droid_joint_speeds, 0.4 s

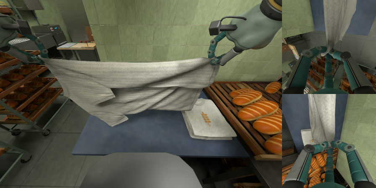R joints 130 53 -79 118 150 -130 143, 424 -253 524, 53 0 -85, 75 -47 47, 3, tips 0 -9 147, 11 7 146, -5 6 148. L joints 125 64 -72 113 153 -139 131, 427 350 525, 52 0 -85, -75 -47 -46, 1, tips 0 4 147, 13 -8 147, -4 -5 149. Torso joints 411. Base. Head 0 42. Camera 108 0 652, 74 0 -67, 0 -100 0

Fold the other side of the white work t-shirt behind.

[0.00, 0.00, 0.00, 0.00, 0.00, 0.00, 0.00, 0.94, 0.000, 0.000, 0.000, 0.000, 0.000, 0.000, 0.000, 0.000, 0.000, 0.00, 0.00, 0.00, 0.00, 0.00, 0.00, 0.00, 0.88, 0.000, 0.000, 0.000, 0.000, 0.000, 0.000, 0.000, 0.000, 0.000, 0.000, 0.000, 0.000, 0.000, 0.00, 0.00]
